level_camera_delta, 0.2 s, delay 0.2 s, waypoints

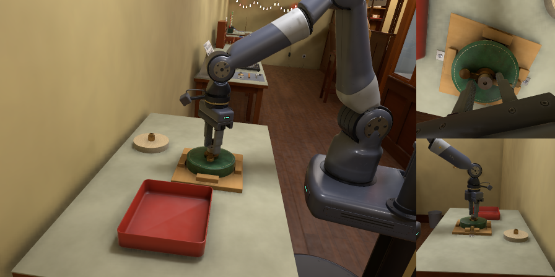R 40 361 748, 0 100 0, -48 0 88, 40. Base. Camera 440, 3 41 91, 100 -8 0

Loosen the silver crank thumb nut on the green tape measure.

R500499500500500500460 B500500500
